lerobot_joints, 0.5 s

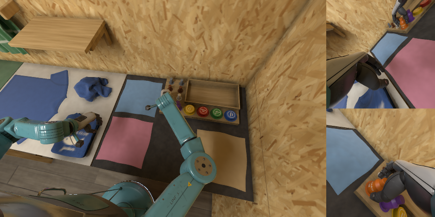R joints 75 37 -71 77 49 -56 36, 658 -223 63, 2 1 -100, 99 14 2, 53, tips 15 13 124, 21 80 125, 4 81 125. L joints 70 30 -71 130 35 -102 75, 436 72 128, 0 0 -100, -99 14 0, 23, tips 15 -28 124, 21 -66 125, 4 -66 126. Torso joints 270. Base. Camera 248 -334 781, 46 14 -88, 19 -98 -6
{"right_j1.pos": 74.5, "right_j2.pos": 37.1, "right_j3.pos": -71.1, "right_j4.pos": 77.3, "right_j5.pos": 49.3, "right_j6.pos": -56.2, "right_j7.pos": 35.7, "right_grip.pos": 55, "right_thumb_x.pos": 14.9, "right_thumb_y.pos": 12.9, "right_thumb_z.pos": 124.2, "right_index_x.pos": 21.3, "right_index_y.pos": 80.5, "right_index_z.pos": 125.5, "right_middle_x.pos": 3.9, "right_middle_y.pos": 80.6, "right_middle_z.pos": 125.4, "left_j1.pos": 69.9, "left_j2.pos": 30.2, "left_j3.pos": -70.6, "left_j4.pos": 130.1, "left_j5.pos": 35.0, "left_j6.pos": -101.6, "left_j7.pos": 74.5, "left_grip.pos": 24, "left_thumb_x.pos": 15.2, "left_thumb_y.pos": -27.6, "left_thumb_z.pos": 124.3, "left_index_x.pos": 21.2, "left_index_y.pos": -65.8, "left_index_z.pos": 125.4, "left_middle_x.pos": 3.6, "left_middle_y.pos": -65.9, "left_middle_z.pos": 125.6, "t1.pos": 270.0, "forward.pos": 0.0, "left.pos": 0.0, "turn_left.pos": 0.0}

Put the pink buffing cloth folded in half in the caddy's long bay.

{"right_j1.pos": 78.4, "right_j2.pos": 38.3, "right_j3.pos": -69.9, "right_j4.pos": 80.6, "right_j5.pos": 52.0, "right_j6.pos": -61.3, "right_j7.pos": 35.4, "right_grip.pos": 60, "right_thumb_x.pos": 14.9, "right_thumb_y.pos": 9.9, "right_thumb_z.pos": 124.2, "right_index_x.pos": 21.3, "right_index_y.pos": 83.5, "right_index_z.pos": 125.5, "right_middle_x.pos": 3.9, "right_middle_y.pos": 83.6, "right_middle_z.pos": 125.4, "left_j1.pos": 68.4, "left_j2.pos": 29.3, "left_j3.pos": -72.1, "left_j4.pos": 129.7, "left_j5.pos": 32.1, "left_j6.pos": -102.1, "left_j7.pos": 76.6, "left_grip.pos": 60, "left_thumb_x.pos": 15.2, "left_thumb_y.pos": -10.4, "left_thumb_z.pos": 124.4, "left_index_x.pos": 21.2, "left_index_y.pos": -82.8, "left_index_z.pos": 125.4, "left_middle_x.pos": 3.6, "left_middle_y.pos": -83.8, "left_middle_z.pos": 125.6, "t1.pos": 270.0, "forward.pos": 0.0, "left.pos": -0.1, "turn_left.pos": 0.0}
